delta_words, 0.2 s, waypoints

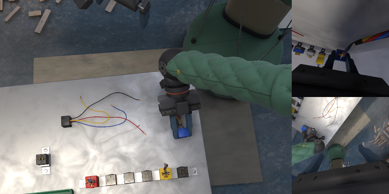R -59 653 395, 0 100 0, -85 0 53, 110. L 101 932 160, 13 59 -80, 98 5 20, 31. Camera 961, -1 96 28, 100 1 0

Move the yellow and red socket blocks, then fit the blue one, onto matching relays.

R right 1 up 1 tipaway 0 L left 9 up 18 near 6 tipaway 3 ccw 2 tipleft 9 close 10
